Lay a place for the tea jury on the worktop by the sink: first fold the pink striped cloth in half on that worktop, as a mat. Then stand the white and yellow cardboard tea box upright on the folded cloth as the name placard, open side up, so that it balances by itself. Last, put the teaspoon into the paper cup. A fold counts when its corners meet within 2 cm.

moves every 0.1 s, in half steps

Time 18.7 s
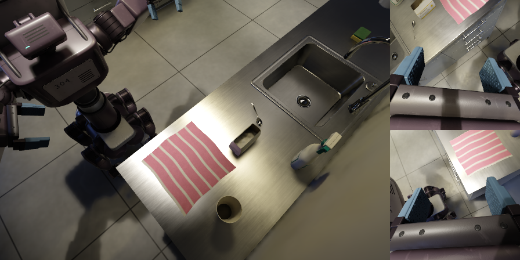C566 R401628313574560530540498408094e326665257 L476636434523566429406535502094e451668524

hold
R503504500 L510502490496502499500
R510508498501502501496 L526508473486504497496
R518514498503504503500 L547512454476506496500
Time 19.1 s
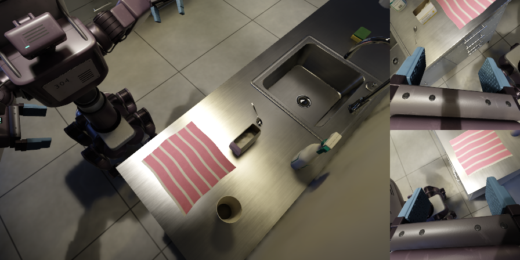C566 R402629313574561530539499408094e327665257 L480637430522561424407536502090e452670523

R525518499504504504493 L562514438466510495497
R534526499507504504500e507504501 L573510421455514492500e532544472
R541532498509506505496e520518502 L583506408446516490496
R547536495509510505500 L584498404438518490500
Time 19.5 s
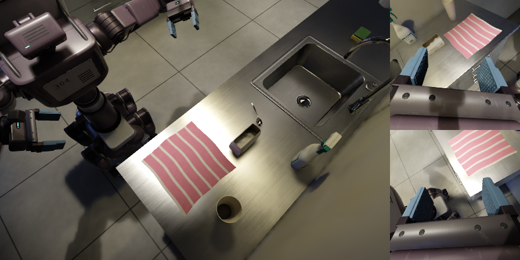C566 R409635312573562530535505406083e329667257 L495639412516532406409541499083e459678517

R552538495509510505495 L580488405430518489495
R555542495510512507500 L570478415428516489500
R555544495510512507495 L564470425428516489495e559590404
R558546492510514507500 L561466439426512493500e549586397
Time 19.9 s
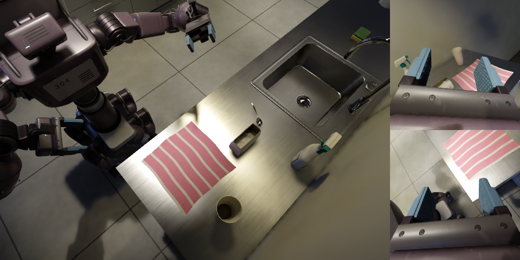C566 R421644311572563529527513404073e336671258 L509634394503481402411545488073e472696500

R561546492511516508494 L561462454426508499494e541594379
R562548490511518508500 L563460466425502506500e531610349
R563550486510518507496 L569464477427496513496e516612321
R563552483509520508500 L578472489430490521500e501598315
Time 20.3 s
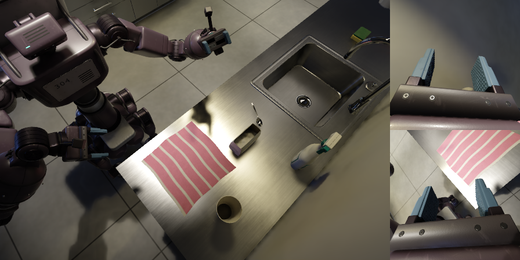C566 R435654309572565525513522403063e343676260 L523625387506434425409528468063e478717470

R560550483509520508495 L585480498436484530495
R558548483507520507500 L594494509441478541500
R556548479504522507495 L599510515447476546495
R558550478504522507500 L602528512454474553500
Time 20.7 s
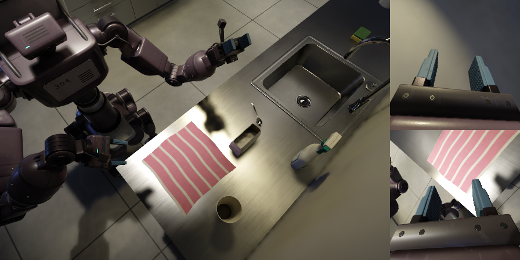C566 R447664305571569517497527404053e350680262 L542624388537416460414485452053e476728437

R559550476503524508495 L603548508463474559495
R559554473502526510500 L597568488474476564500
R562556468500528508494 L588584463489480564494
R562558465499528507500 L571592432505488561500e523482517
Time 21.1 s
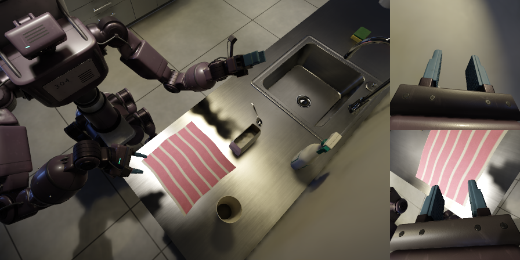C566 R460676298568573505477528407042e357683265 L562638382575437480438444445042e475729427

R560558463497528509500 L553592407522496555500e535474530
R554552464495528509500 L532588392535506547500
R549548464495526509500 L515586384545514540500
R545544465493524507500 L499586380552520536500
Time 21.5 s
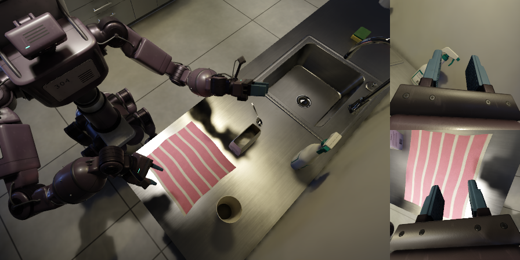C566 R471687291563577490458523412042e365685269 L567657359588471464453443432042e483722433

R540542467492524506497 L488588380554524533497
R538540467492524506500 L476590386559528531500e553434520
R536538465492522506500 L467592393560532530500e551432510
R533534465490520504497 L456592405560532530500e548432502
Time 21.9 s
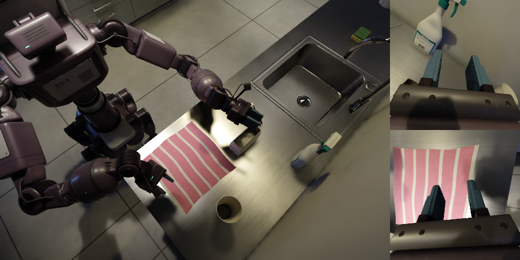C566 R479696284557579475443516419039e372685273 L561676335581509443449464422039e494709436

R529534467489520506500 L449592418561534528500e544436492
R528530468489520506500 L442590430561534528500
R528526468489520506500 L435588443561534528500
R525524471487518504500 L431582459559532529500
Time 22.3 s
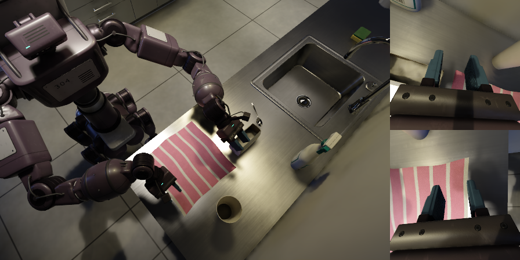C566 R485702277548578461431507428039e379684276 L549694321562550439436487424039e501698432

R522524471487516504500 L433572472557530527500
R518520476490514504500 L442558483547526523500
R514512483493510502500e517486508 L455540490536520518500
R507508490496506501500e509488503 L473524496521510512500
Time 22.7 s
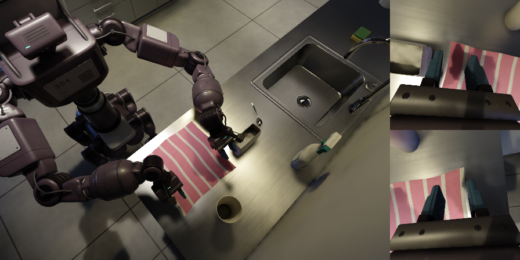C566 R489706273543577452425500434039e384683279 L538706318543575450425500434039e504691425

Re503492500 L487506499509504505500
hold
hold
R501500499500500500496 L504502499500500500496
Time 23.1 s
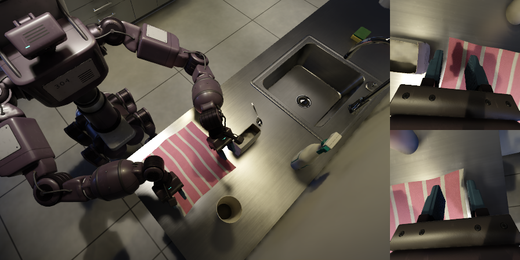C566 R489706272542577452425500434039e385682279 L537706318542577452424500434039e504691424

R507510490 L510512487
R518524481500500500487 L516526474500500500487
R528538468 L525538463e488516461
R533544463500500500493 L532544456500500500493
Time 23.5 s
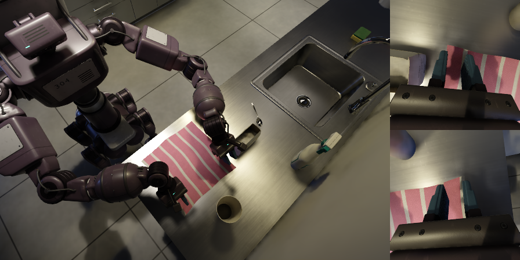C566 R493712267542577452425500434020e387683281 L541712312542577452424500435020e503692419

R532544464e524494518 L532546456
R528542471e524486515 L528544463
R517534480e516492512 L517538477
R508532491e507506510 L507532490
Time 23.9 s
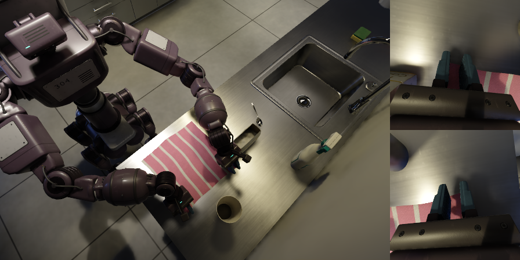C566 R498720262542577452425500434019e392681285 L546720305542577452424500435019e500694411

R501530499e503512508 L503528497
R500528500 L500528500
R499516499 L500518500
R499514499
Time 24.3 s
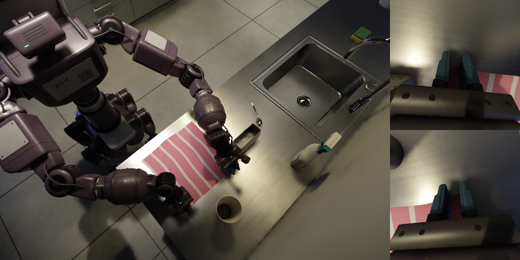C566 R498723262543576452425500434019e392682286 L546723305543576451424501435019e499695410

hold
hold
R501510499500502500491 L503512500500500503490
R501506499500502500491 L501508499
R503506500501500501491 L499508499
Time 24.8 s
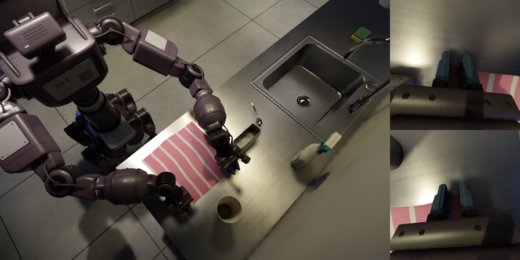C566 R498723262543576451424500435019e392683286 L546723305542576451424500435017e499696410

R506506500 L497508497
R509506503 L497508494501498501495
R507506504500500500495 L496508493
R507506504500500500495 L494508492
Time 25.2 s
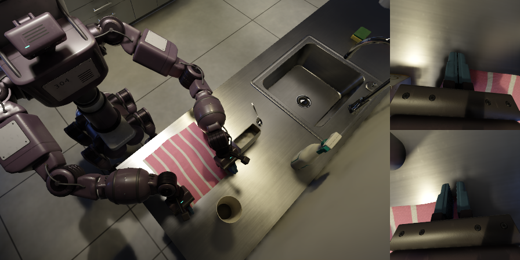C566 R499723263542576451425500434010e393683286 L545723304543576452425500434000e499696409

R507506504500500500495 L494508494
R507506504 L496508496
R503504503 L499506499
R496494504499500499500 L494496503499500499500
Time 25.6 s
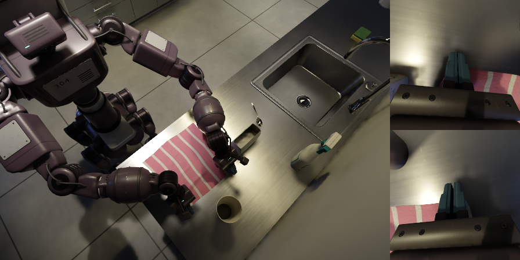C566 R500723264543576451425500434003e394682287 L544723304543576452425500434000e499696409

R490482510496500496500e484488479 L490482510494500494500
R485462519491500492500e477476469 L485462519491500492500
R479448524487500490500e472474468 L479448524487500490500
R476448527487500490500 L479446527487500490500
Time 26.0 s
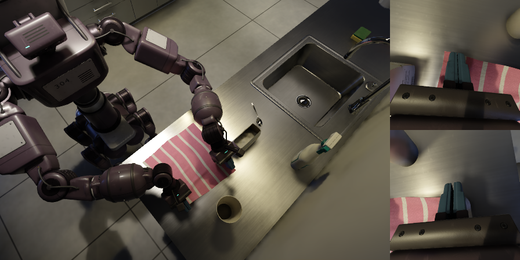C566 R496714268547570446425500434002e389679282 L540715308547570446425500434000e500696416

R479454524490500490500 L479454524488500489500
R483462517491500492500 L485460519490500490500
R488472513494500494500e490482485 L488472513493500493500
R495486509497500497500e497482492 L494486506
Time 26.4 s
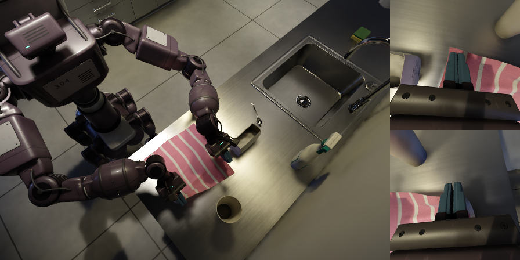C566 R493706272551564442425500434002e385676277 L537707311551563442425500434000e501696423

R499498501 L499500501
hold
hold
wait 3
R501504499 L501502499
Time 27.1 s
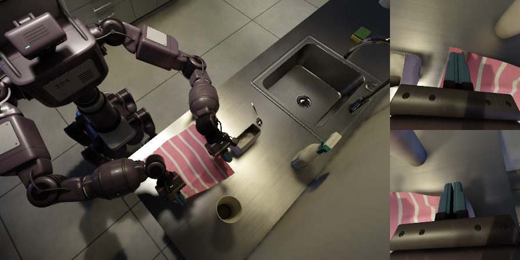C566 R493706271551564442425500434002e385675277 L537707312551564442425500434000e501696423

hold
hold
hold
L500502500
L503508494503500503507
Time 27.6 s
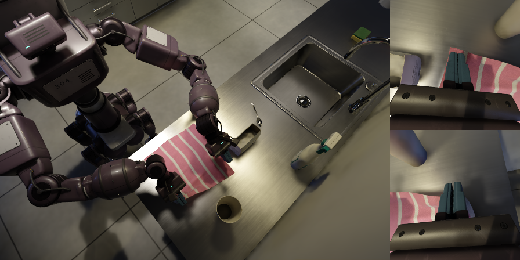C566 R493707271551564442425500434002e385675277 L537707311551564442425500434000e501696423

L508518483506500506500
L515528470510500510513
L522538460513500512500
L523540459514500514507
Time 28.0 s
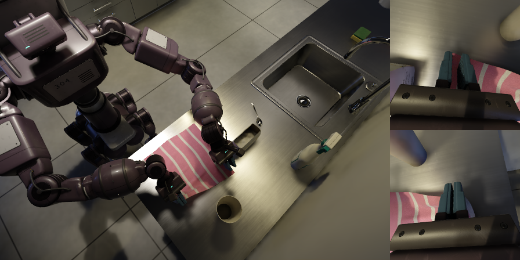C566 R493707271551564442425500434002e385675277 L541713305546572447425500434019e501694415

L519540463513502512500
L514534474509500508500
L507532487
L501530496501500501500
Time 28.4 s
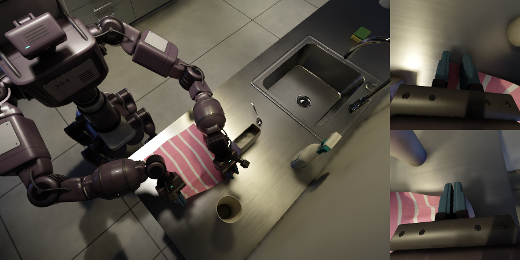C566 R493707271551564442425500434002e385675277 L544721300542576451425500434019e499693406

R501500501 L500528500
L500522500
hold
R500502500 L501510501500500500497
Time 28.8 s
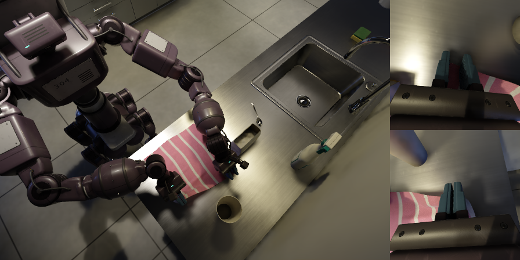C566 R493707272551564442425500434002e386675277 L544723300542576451424500435019e498694406

L500510500501500501490
L500510503501500501497
hold
L501508501500500500508
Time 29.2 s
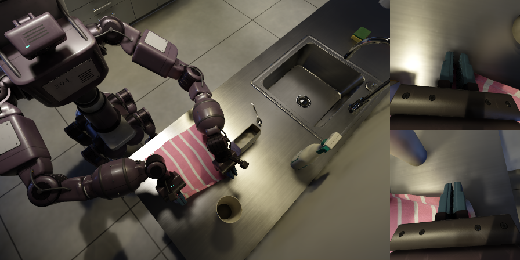C566 R493707272551564442425500434003e385675277 L544723300542576451424500435009e498694406

hold
L500510500
hold
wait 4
L501510501501500501490
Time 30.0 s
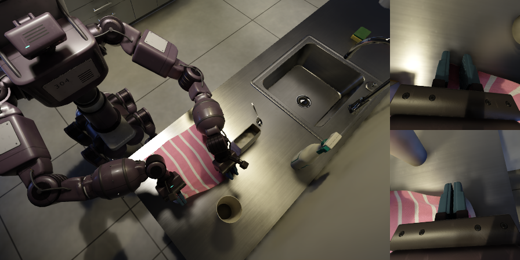C566 R493707272551564442425500434002e385675277 L544723300542576451424500435019e498694406

L501510501501500501490
L501510501501498501490
hold
L500510500501500501504
hold
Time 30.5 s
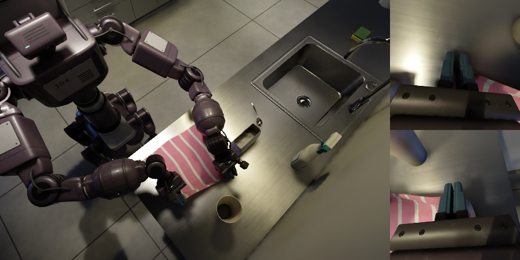C566 R493707272551564442425500434002e385675277 L544723300542576451424500435009e498694406

hold
hold
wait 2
L500510500500500500493
L499510499500500500493
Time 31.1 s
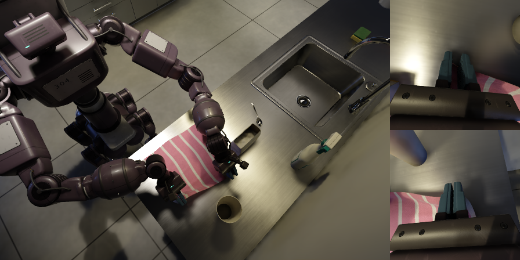C566 R493707272551564442425500434002e385675277 L544723300542576451424500435013e498694406

L497510497501500501493
L494510494
L493510493
L491510495
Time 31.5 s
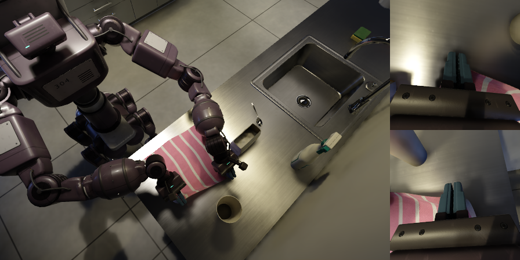C566 R493707272551564442425500434002e385675277 L542723299542576451424500435003e498694405

Le493510496
L499510499500500500495
L497502503499498499500
L495492511497498497500
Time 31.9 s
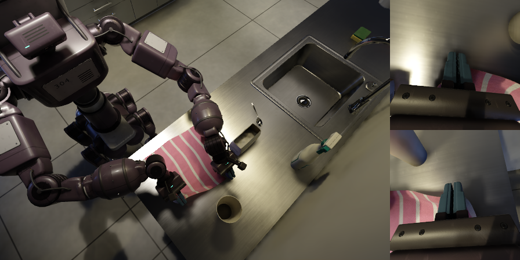C566 R493707271551564442425500434002e385675277 L542723299543576451425500434002e497696405

L493474524494500494500
L491454536490500490500
L485446541487500490500
L485448541487500490500
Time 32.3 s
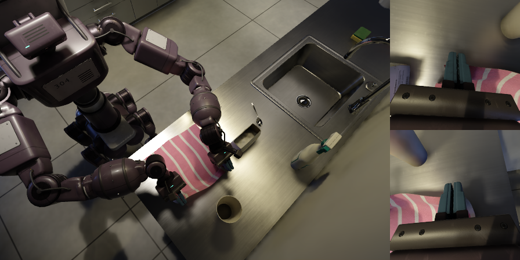C566 R493706271551564442425500434002e385675277 L539714306547569445425500434002e500696415

L489456537490500490500
R500502500 L491466527491500492500
L493478516494500494500
hold
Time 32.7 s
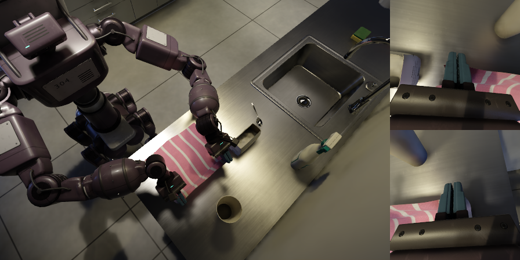C566 R493707272551564442425500434002e385675277 L537707311551564442425500434002e501696423

hold
hold
hold
L500500500
hold
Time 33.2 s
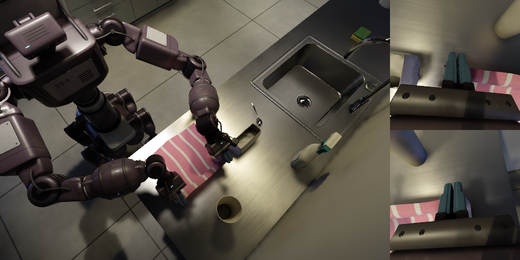C566 R493707272551564442425500434002e385675277 L537707311551564442425500434002e501696423

R494494506497500497500 L496494507499500499500
R486482517494500494500e491490489 L486482517494500494500
R472464532489500492500e485468480 L475464532490500490500
R461446546484500488500e481458476 L463446545484500485500
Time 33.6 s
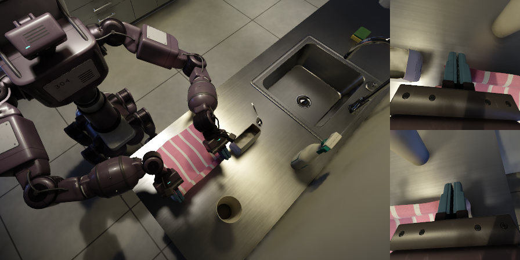C566 R490703275553559439425500434002e384672275 L535703315553560439425500434002e502696428

R450450558483500486500e484446476 L453450558483500483500e493514568
R445476566483500486500e491438480 L445476566484500485500e485526577
R446502565484500488500e501440490 L446502565486500486500e479532577
R447524560488502489500e510454501 L450524560488500489500e472534573
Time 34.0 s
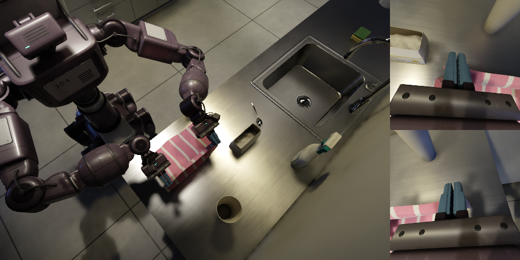C566 R479697288559545433425500434002e381661271 L524697328558546433424500435002e499700443

R450538555491502492500e517466508 L454538556491500492500
R454548553494500494500e523478514 L456546552493500493500
R457552553494500497500e529484519 L457552550493500493500
R457550550493500496500e537478528 L459552549494500494500
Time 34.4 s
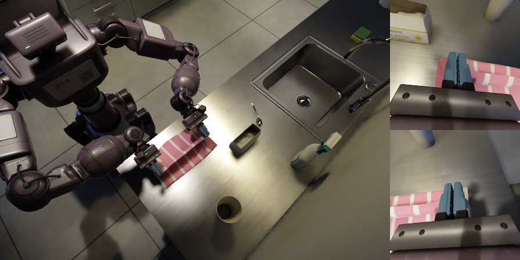C566 R470706300561539431425500434002e386655274 L514706339560538430424500435001e491708457

R463544545493500496500e540478530 L463546545496500496500
R470536535496500496500e535486528 L471536536496500496500
R481524520499502499500e522494518 L482524522
Re510498507 L492510509
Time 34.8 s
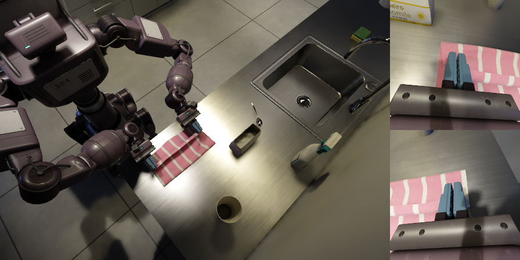C566 R463713307562534429425500434002e392652279 L508714347561534429424500435001e484713465

R499502501
hold
hold
hold
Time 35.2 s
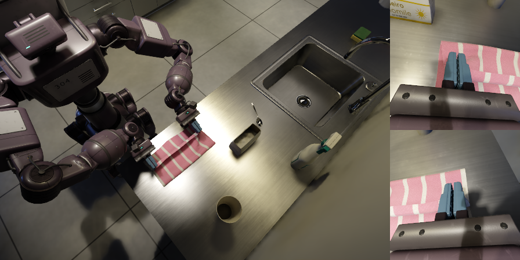C566 R463713307562534429424500434002e393652279 L507714347561535429424500435001e484713466

hold
R500500500
L500500500
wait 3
R492504509e510486510 L495504509
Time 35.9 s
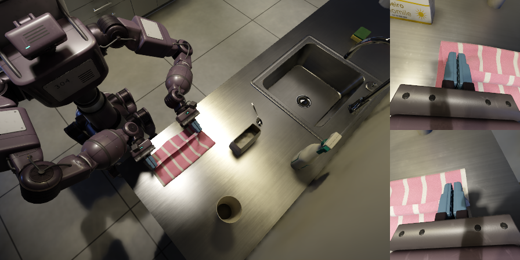C566 R463713307561534429424500435002e393652279 L507714347561535429424500435001e484713466

R483508517e519478518 L488508516
R483512520e520482519 L485512519
R488516513500500500528e517492517 L486516514500500500528
R492514506 L493514507
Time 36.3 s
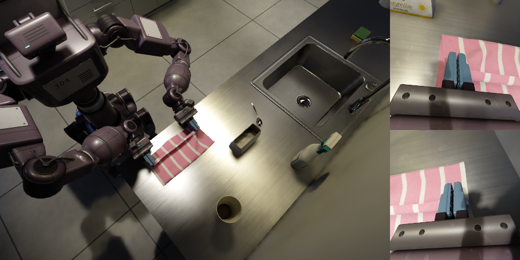C566 R460716311562534429425500434002e397649283 L505716350561534429424500435001e482714469

hold
hold
hold
hold
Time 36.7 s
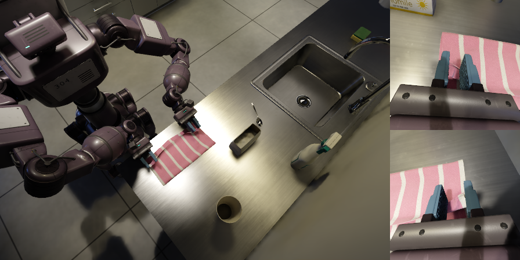C566 R459716311562534429425500434030e397649283 L504717350561534429424500435027e481714470

hold
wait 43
R500498500 L500498500
R497486503e509474508 L497486503
R494472506501500501490e513450515 L494472506500500500491
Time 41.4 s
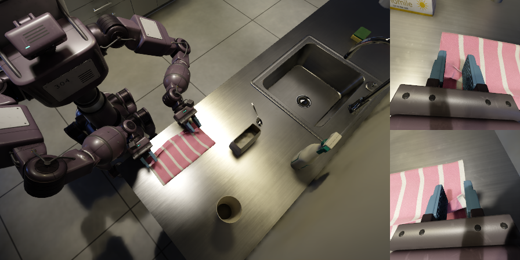C566 R459716311562534429425500434030e397647283 L504716351561535429424500435029e482714470

R493468510507500507500e507436515 L493468510507500507500
R492472509514502514478e497436509 L493472510514500514478
R493482504522502518500e484448496 L493480507520500519500
R494490503526500522470e476466482 L494490506524500521470
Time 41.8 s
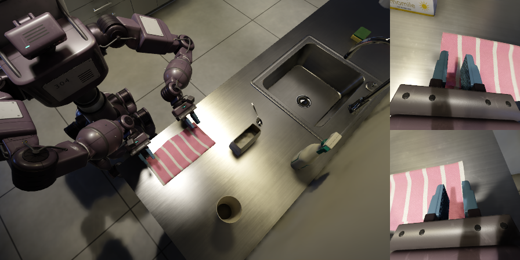C566 R458710313558546433424500435018e397635285 L503710353558546433424500434017e487707469

R496496501522500518500e477480481 L497494503522500518500
R497496500516500512500 L497496503516500512500
R499496501 L500496503507500507500
L499500501503500503500
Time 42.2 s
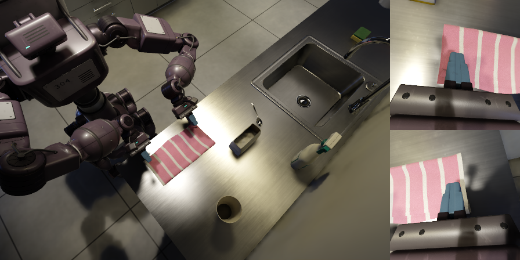C566 R457709313553559439424500434000e393632282 L503709353553558439424500434000e492702466

L500502500
hold
L501502501
L507516504
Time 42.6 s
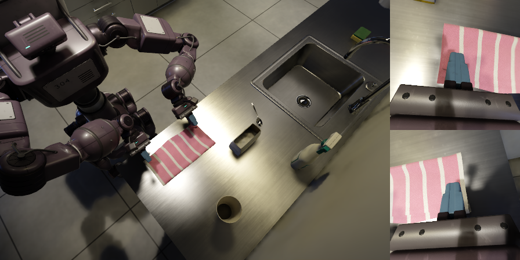C566 R457709313553559439425500434000e394632282 L503709353553559439424500434000e492702466

L514536505
L517548508
L514548511
L503536517
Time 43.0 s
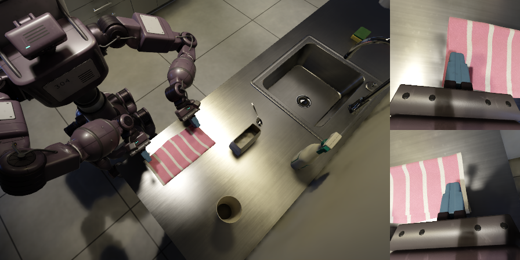C566 R457709313553559439425500434000e394632282 L506718355553559439425500434000e490703469

L492522520
L486514520
L488510519e485506519
L492506511
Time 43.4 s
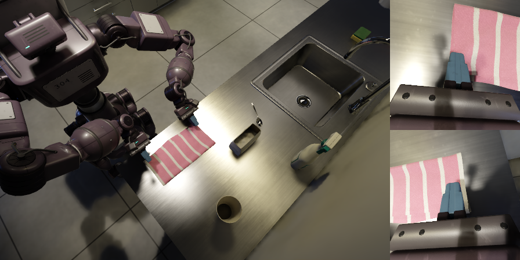C566 R457709313553559439425500434000e393632282 L504722359553559439424500434000e487704474

L496500504
L499484499
L497466494
L497454483
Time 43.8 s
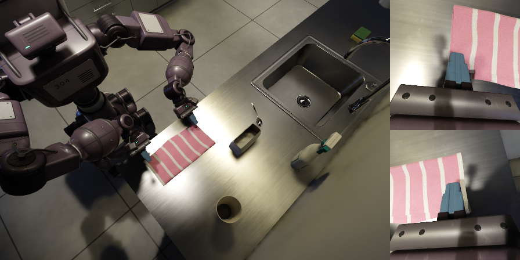C566 R457709313553559439425500434000e394632282 L503719359553559439424500434000e487703474

L497452472
L497458469
L498470473
L500484486
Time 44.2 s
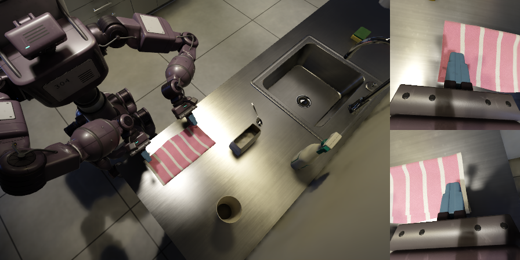C566 R457709313553559439425500434000e394632282 L502710354553559439425500434000e492702466

hold
L500498500
hold
hold
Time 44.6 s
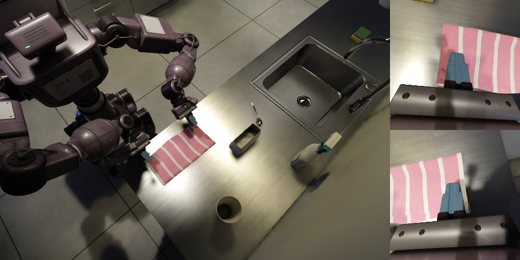C566 R457709313553559439425500434000e393632282 L502709353553559439424500434000e493701465

hold
R491496489500498503510 L513490493497494500510
R477492475502494507520 L528476485494488500516e505508474
R459486456503490508500 L549456475490480502500e510506455
